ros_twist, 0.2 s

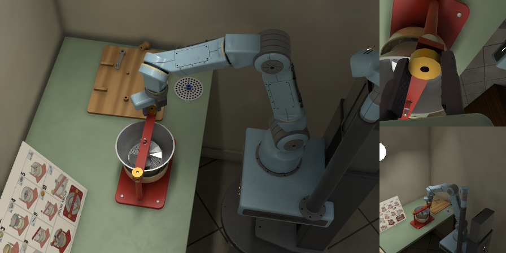R 492 42 194, 0 0 -100, -83 -56 0, 34. Base. Camera 324 932 1473, 4 -55 -84, -99 -13 4

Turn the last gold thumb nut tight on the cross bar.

twist: {linear: {x: 0.003, y: 0.001, z: 0.000}, angular: {x: 0.00, y: 0.00, z: 0.02}}
gripper: {position: 0.000}
cmd_vel: {linear: {x: 0.000, y: 0.000}, angular: {z: 0.00}}
